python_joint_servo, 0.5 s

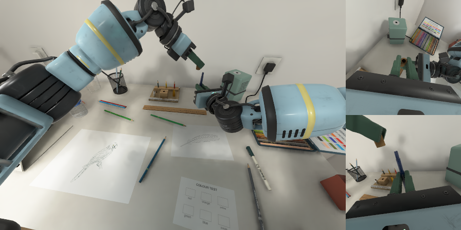R joints 147 26 -123 106 -4 -55 -58, 704 -50 125, 94 34 -9, 34 -94 -2, 10. L joints 132 14 -64 63 -82 69 -22, 694 -31 223, 26 -72 -65, -94 -34 0, 15. Torso joints 208. Base. Camera 258 10 369, 73 9 -68, 12 -99 0
right.servo_j([2.558, 0.451, -2.146, 1.851, -0.076, -0.963, -1.020])
right.gripper.move(0.010)
left.servo_j([2.301, 0.239, -1.117, 1.096, -1.429, 1.200, -0.380])
left.gripper.move(0.015)
torso.move(0.208)
base.move(0.000, 0.000, 0.000)

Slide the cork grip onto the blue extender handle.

right.servo_j([2.557, 0.452, -2.146, 1.851, -0.076, -0.962, -1.020])
right.gripper.move(0.000)
left.servo_j([2.294, 0.179, -1.130, 1.031, -1.445, 1.173, -0.397])
left.gripper.move(0.000)
